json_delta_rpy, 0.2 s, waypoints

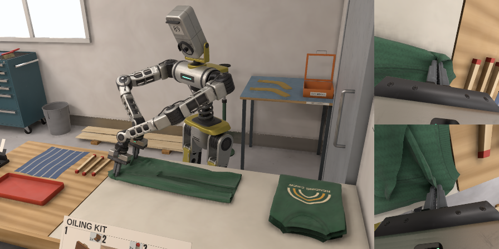R 406 -127 821, 12 -17 -98, 48 -85 21, 4. L 577 -31 820, 33 -4 -94, 48 -85 20, 3. Base. Camera 1163 1372 1729, -55 -73 -40, -79 62 -4

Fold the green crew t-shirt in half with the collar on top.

{"right": {"position": {"x": 0.5, "y": 0.9, "z": -1.1}, "grip": 0.00}, "left": {"position": {"x": -0.6, "y": 1.3, "z": -3.0}, "rotation": {"roll": 0.0, "pitch": 0.1, "yaw": 0.0}, "grip": 0.04}}
